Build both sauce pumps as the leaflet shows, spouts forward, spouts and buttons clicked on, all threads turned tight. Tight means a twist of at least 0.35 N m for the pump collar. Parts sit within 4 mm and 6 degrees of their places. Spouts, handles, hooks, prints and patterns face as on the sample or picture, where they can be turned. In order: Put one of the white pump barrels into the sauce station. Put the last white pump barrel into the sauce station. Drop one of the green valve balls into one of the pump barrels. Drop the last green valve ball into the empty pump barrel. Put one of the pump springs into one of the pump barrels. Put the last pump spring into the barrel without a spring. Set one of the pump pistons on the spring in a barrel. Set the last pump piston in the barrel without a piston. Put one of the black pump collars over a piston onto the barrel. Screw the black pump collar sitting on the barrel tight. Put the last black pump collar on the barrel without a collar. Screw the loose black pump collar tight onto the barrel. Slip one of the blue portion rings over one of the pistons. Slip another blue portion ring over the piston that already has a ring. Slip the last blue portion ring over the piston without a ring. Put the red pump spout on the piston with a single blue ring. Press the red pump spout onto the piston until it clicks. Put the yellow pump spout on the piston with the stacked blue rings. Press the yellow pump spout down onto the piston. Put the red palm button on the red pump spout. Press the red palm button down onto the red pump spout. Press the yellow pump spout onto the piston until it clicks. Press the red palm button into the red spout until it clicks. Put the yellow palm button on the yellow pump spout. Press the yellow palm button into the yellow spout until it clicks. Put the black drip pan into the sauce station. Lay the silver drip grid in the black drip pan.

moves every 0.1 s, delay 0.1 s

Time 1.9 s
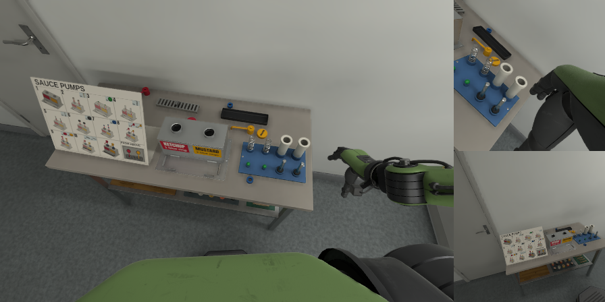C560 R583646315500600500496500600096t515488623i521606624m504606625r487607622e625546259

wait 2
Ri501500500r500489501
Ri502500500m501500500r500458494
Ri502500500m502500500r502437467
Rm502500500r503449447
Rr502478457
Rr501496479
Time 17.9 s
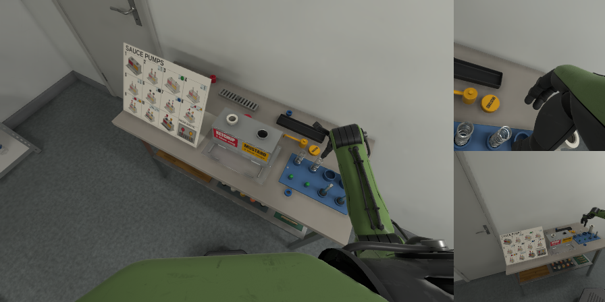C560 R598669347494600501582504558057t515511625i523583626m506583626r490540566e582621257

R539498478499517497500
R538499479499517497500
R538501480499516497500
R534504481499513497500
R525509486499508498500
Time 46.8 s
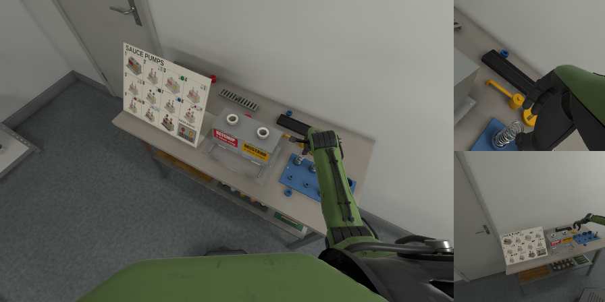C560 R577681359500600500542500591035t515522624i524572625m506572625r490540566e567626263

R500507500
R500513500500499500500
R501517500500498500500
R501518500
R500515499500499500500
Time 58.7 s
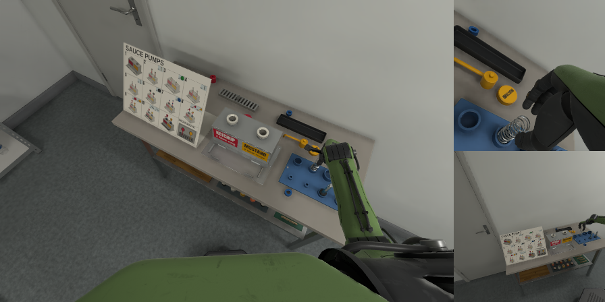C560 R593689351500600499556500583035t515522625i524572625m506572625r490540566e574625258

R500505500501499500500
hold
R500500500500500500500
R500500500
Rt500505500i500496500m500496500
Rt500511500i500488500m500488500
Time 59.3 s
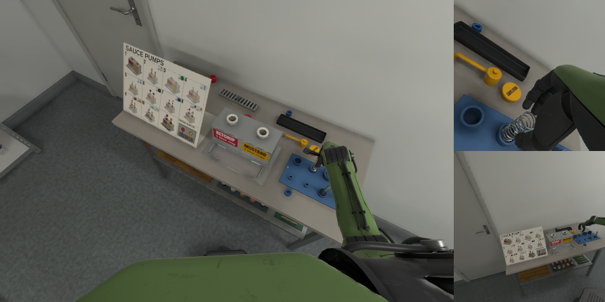C560 R593691350500600500555500584035t515522625i524572625m506572625r490540566e574625258

Rt501511498i500495499m500496499r500500499
Rt500503500i500498500m500498500r500500501
Rt500506498i499497499m500497499r500500501
Rt502519494i498487497m500487496r500500498
Rt504535485i497481494m499481492
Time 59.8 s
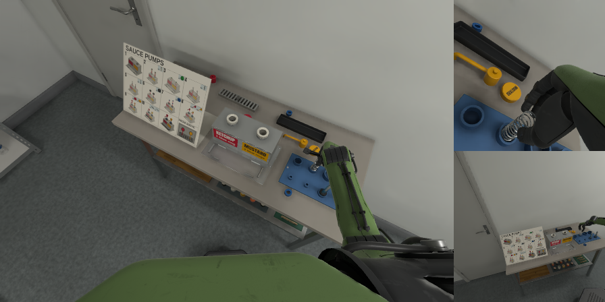C560 R593691350500600500555500584020t515530624i523565625m506566625r490540566e574625258

Rt505540479i497479492m499479490r500500497
Rt504537482i498482493m499482491r500500497
Rt503529488i499486495m500484493r500500497
Rt502523492i498489497m500487495r500500497
Rt501520493i498491497m500488496r500500497
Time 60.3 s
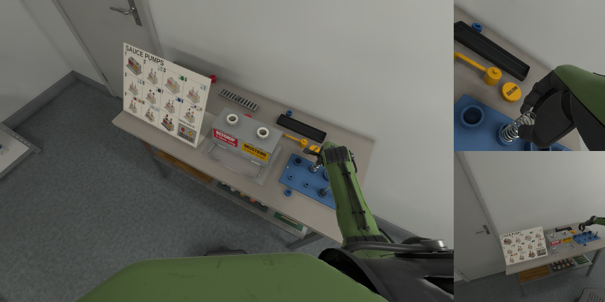C560 R593691350500600500555500584016t515532624i525562625m506564625r490540561e574625258

Rt501518494i498492497m500490496
Rt501516495i499493498r500501497
Rt501514495i498494498
Rm499491496
R500498500t501515495r500501499
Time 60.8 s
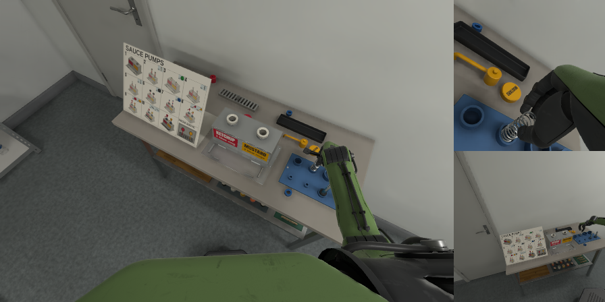C560 R593691350500600500555500584017t515531624i524562625m507565625r490541557e574625258

R500491500500502500500t501518494i499492497m499490496
R499482500500503500500t502521493i499491497m500489496r500501499
R496475501t502522492i499490497m500488495r500501499
R490471504
R478471509500495499500
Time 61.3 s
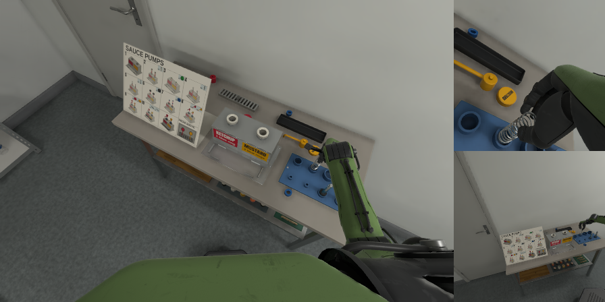C560 R592684351500600500557500582017t515531624i524562625m506564625r490542556e576625257

R466474513500489499500i498491497
R459475516499487499500
R458474517499486499500t501521493
R458474517499486499500
R458474516500486500500
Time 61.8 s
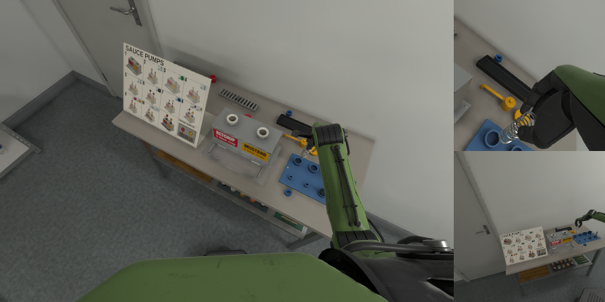C560 R575669358502600500541500591017t515531624i524562625m506564625r490543556e568626261

R458475516500486500500t501520493i498492497m500489495
R457476516500486500500
R457477517500487501500t501519494m500489496
R458477517500487501500
R460480517500488501500
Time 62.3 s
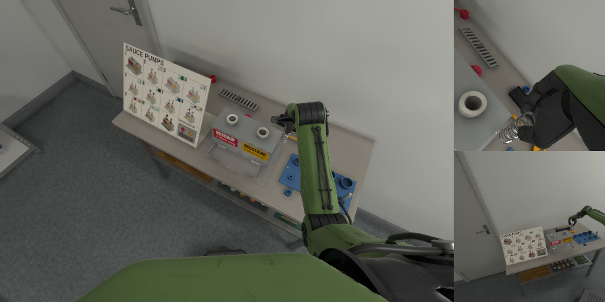C560 R553655367502600500516500599017t515531624i524562625m506564625r490543556e554626272

R463486516500490502500t501520493
R473497511500493502500
R484506506500496501500
R493507502
hold
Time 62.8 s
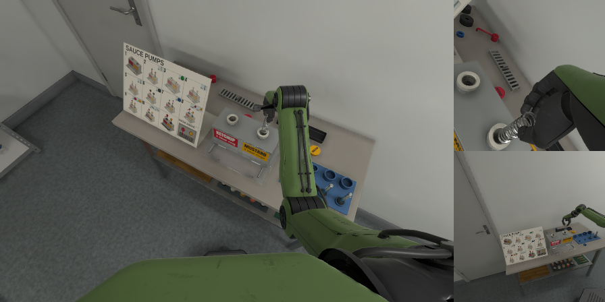C560 R536651374500600500500500600017t515531624i524562625m506564625r490543556e543623279

hold
R500504501
R500508502
R501510501
R501511500
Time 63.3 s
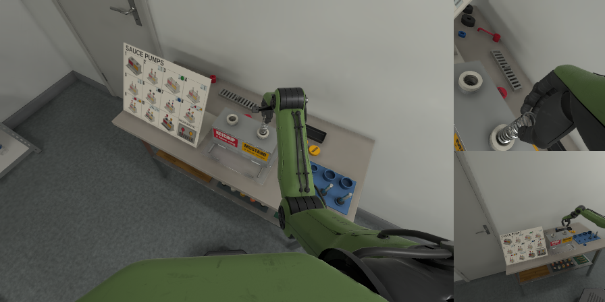C560 R536653374500600500500500600017t515531624i524562625m506564625r490543556e543624279

R500510500
R500509499
hold
R500502500
hold
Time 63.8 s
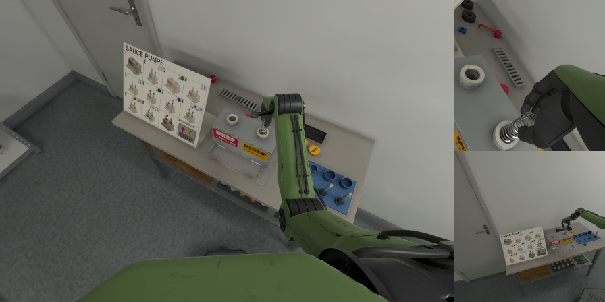C560 R536658374500600500500500600017t515531624i524562625m506564625r490543556e543624278

hold
R499507499501498499500
R497516499501495497500
R497524498501495497500
R498526499501497498500
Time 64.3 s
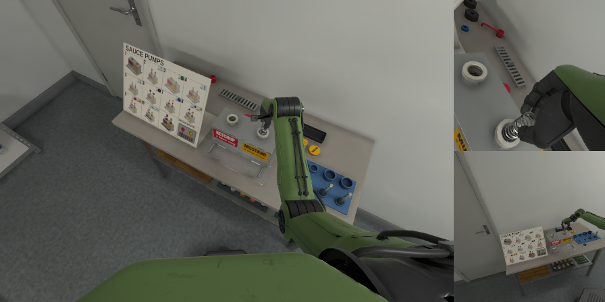C560 R536663374502600501495499600017t515531624i524562625m506564625r490543556e542625277

R499522499
R500515500
R500508500
hold
hold
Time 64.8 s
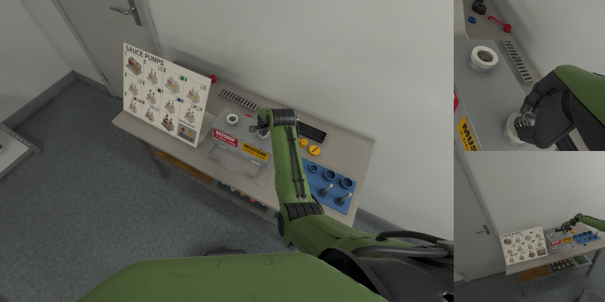C560 R535671374503600502493499600017t515531624i524562625m506564625r490543556e542625276

hold
Rt500510498i499496499m500494498
Rt500499500i500499500m500499500
Rt500499500i500501500m500501500
Rt500498500i500503500m500503500
Rt500498500i500504500m500504500
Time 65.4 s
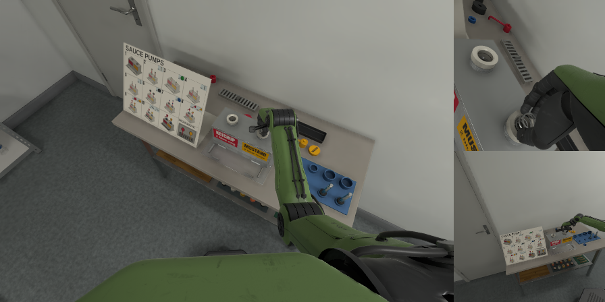C560 R535671374503600502493499600021t515528624i524563625m506566626r490543556e542625276

Rt500495500i500506500m500506500r500499502
Rm500503500r500499505
Ri500504500r500499506
Rr500499505
Rr500499505
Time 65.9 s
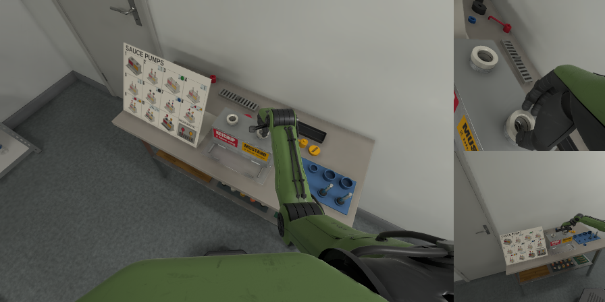C560 R535671374503600502493499600031t514524624i524570625m506570626r490542561e542625276

Rr500499504
hold
hold
Rr500500501
R500495499
R502485499
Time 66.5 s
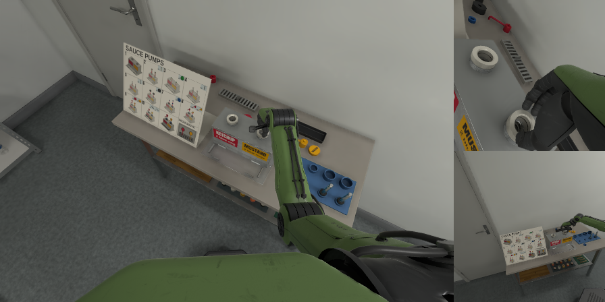C560 R535671374503600502493499600032t514523624i524570625m506570626r490540566e542625276

R510483492500504500500
R524490481501509501500
R535499472501512501500
R540505468500514501500
R541508467500515501500
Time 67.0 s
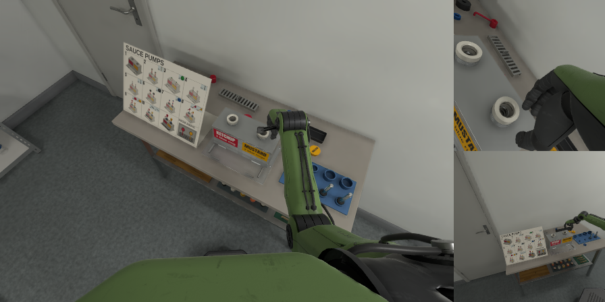C560 R547666365502600503508497600032t514523624i524570625m506570626r490540566e552629265

R541509468499515501500
R541508469499516501500
R541508468499516501500
R541508467500515500500
R541508467501514500500
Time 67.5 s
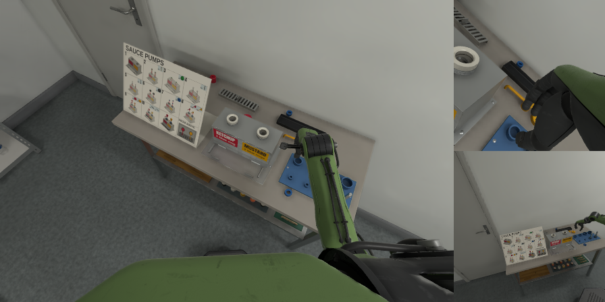C560 R569671347501600501536499593032t514523624i524570625m506570626r490540566e569628248

R540507467500515500500
R540506466500515500500
R539507468500515500500
R537509470499514500500
R528511478499510500500
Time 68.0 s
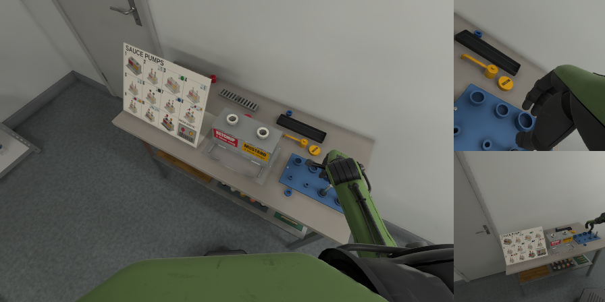C560 R589675330501600502559498581032t514523624i524570625m506570626r490540566e584622235

R517515487
R508513494
hold
hold
hold
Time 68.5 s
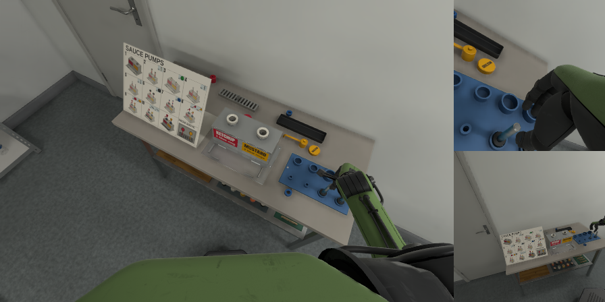C560 R597681323501600501565499576032t514523624i524570625m506570626r490540566e589619231

hold
hold
R500507501500498500500t501504500i500497501m500496500
R500514501499497500500
R500518500499497500500t500501500i500501500m500499500
R500518500500497501500t500507499i499497499m500496499r500500499
